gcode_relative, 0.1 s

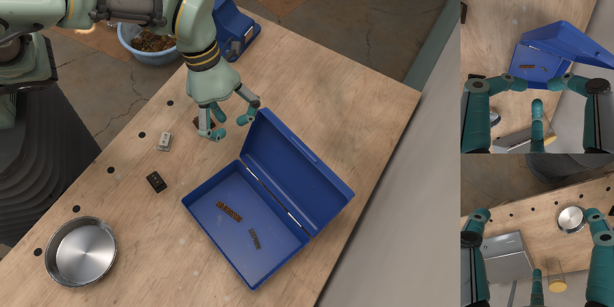R 380 41 328, 0 0 -100, 0 100 0, 142, tips 0 -82 147, 71 41 147, -71 41 147. L 237 580 226, 33 22 -92, 12 96 27, 32, tips 0 24 132, 20 -12 133, -21 -12 132. Camera 588 504 824, -44 10 -89, 20 98 1

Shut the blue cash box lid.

T2 G91 G1 X-11.8 Y16.9 Z1.1 A1.2 B-0.7 C-2.5 S32.9
